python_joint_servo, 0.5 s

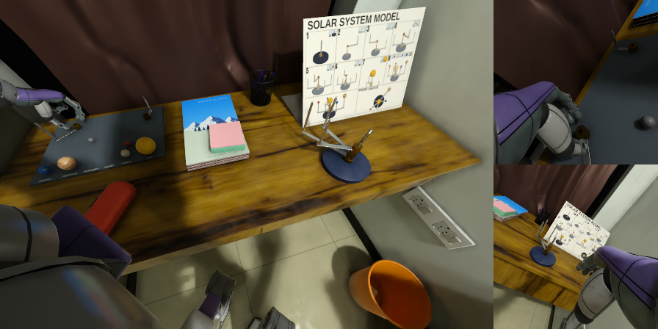R joints 129 111 -83 128 113 -50 -22, 400 -336 200, 21 15 -97, 79 56 26, 96, tips 15 -12 123, 21 106 124, 4 106 125, -13 107 122. L joints 133 103 -115 47 132 -52 -59, 276 763 34, -1 0 -100, -97 -22 1, 34, tips 15 -22 124, 24 -71 125, 7 -71 125, -10 -40 66. Torso joints 297. Base. Head 30 55. Camera 182 36 417, 50 29 -82, 50 -87 0
right.servo_j([2.250, 1.930, -1.448, 2.234, 1.979, -0.876, -0.392])
right.gripper.move(0.096)
right.move_thumb(0.015, -0.012, 0.123)
right.move_index(0.021, 0.106, 0.124)
right.move_middle(0.004, 0.106, 0.125)
right.move_ring(-0.013, 0.107, 0.122)
left.servo_j([2.316, 1.804, -2.012, 0.821, 2.311, -0.916, -1.023])
left.gripper.move(0.034)
left.move_thumb(0.015, -0.022, 0.124)
left.move_index(0.024, -0.071, 0.125)
left.move_middle(0.007, -0.071, 0.125)
left.move_ring(-0.010, -0.040, 0.066)
torso.move(0.297)
base.move(0.000, 0.000, 0.000)
head.move(0.524, 0.959)

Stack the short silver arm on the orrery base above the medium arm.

left.servo_j([2.340, 1.793, -2.081, 0.805, 2.361, -0.893, -1.056])
left.gripper.move(0.028)
left.move_thumb(0.015, -0.025, 0.124)
left.move_index(0.024, -0.067, 0.125)
left.move_middle(0.006, -0.067, 0.125)
